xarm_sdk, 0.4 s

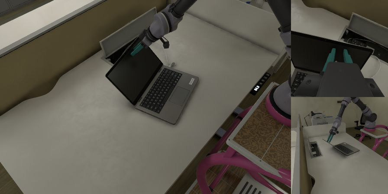R 916 58 151, 56 23 -80, 39 -92 0, 26. Camera 267 671 922, 43 -45 -79, -74 -68 -2
arm.set_servo_cartesian([916.1, 58.1, 150.6, -179.9, -37.1, 22.8])
arm.set_gripper_position(280)

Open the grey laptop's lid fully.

arm.set_servo_cartesian([882.4, 50.4, 192.8, -179.9, -37.2, 22.8])
arm.set_gripper_position(420)
